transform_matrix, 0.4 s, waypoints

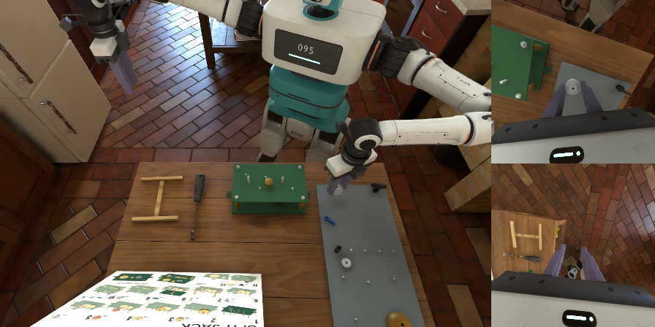R 450 -441 280, 0 0 -100, -88 -48 0, 40. L 363 240 71, 0 0 -100, -81 59 0, 38. Base. Camera 844 210 812, -47 -30 -83, -49 87 -3
right matrix: 0.475 -0.880 0.001 0.450 -0.880 -0.475 0.000 -0.441 0.000 -0.001 -1.000 0.280; gripper: 0.040
left matrix: -0.592 -0.806 0.001 0.363 -0.806 0.592 0.001 0.240 -0.001 0.000 -1.000 0.071; gripper: 0.038
base: 0.000 0.000 0.000

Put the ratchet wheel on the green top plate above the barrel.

right matrix: 0.475 -0.880 0.000 0.450 -0.880 -0.475 0.001 -0.441 -0.001 -0.001 -1.000 0.280
left matrix: -0.175 -0.985 0.003 0.400 -0.985 0.175 0.000 0.164 0.000 -0.003 -1.000 0.133; gripper: 0.028
